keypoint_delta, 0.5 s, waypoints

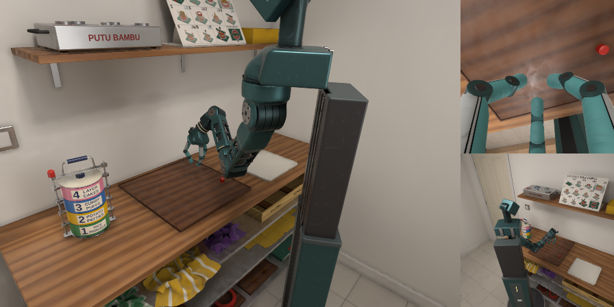R -134 595 1191, -8 100 -2, 99 7 -10, 32, tips 0 -24 153, 20 12 152, -21 12 152. Base. Camera 760, 2 42 91, 100 -4 0

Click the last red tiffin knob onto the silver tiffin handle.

R583555563519503506509497502t500500499i501501500m500500500 B500500500
